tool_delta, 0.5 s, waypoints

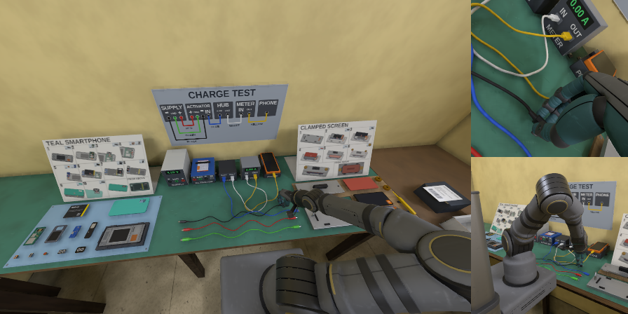R 216 663 374, 0 100 0, -39 0 92, 6, tips 13 29 104, 18 48 106, 3 47 105. Base. Head -6 44. Camera 690, 0 70 72, 100 0 0

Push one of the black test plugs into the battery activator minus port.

R566532447500499464494t503525489i499487494m501489494
